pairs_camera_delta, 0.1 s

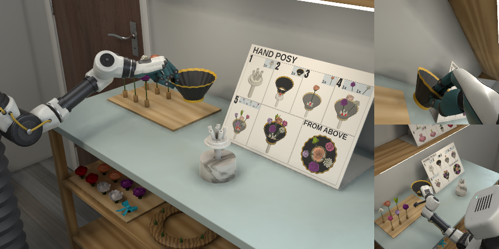R -43 -132 1546, 65 63 42, 74 -66 -16, 0, tips 15 39 124, 24 51 125, 7 50 126, -10 43 55, -22 42 51. Base. Camera 702, -5 -90 -44

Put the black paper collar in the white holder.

position x=-23 y=-11 z=-46 rotation rx=+0.2 ry=+5.1 rz=+2.0 grip=+1 thumb thumb_x=+1 thumb_y=+16 thumb_z=-6 index index_x=-2 index_y=-7 index_z=-2 middle middle_x=-1 middle_y=-8 middle_z=-5 ring ring_x=+0 ring_y=+0 ring_z=+0 little little_x=+0 little_y=+0 little_z=+0 | base forward=+0 left=+0 turn_left=+0.0
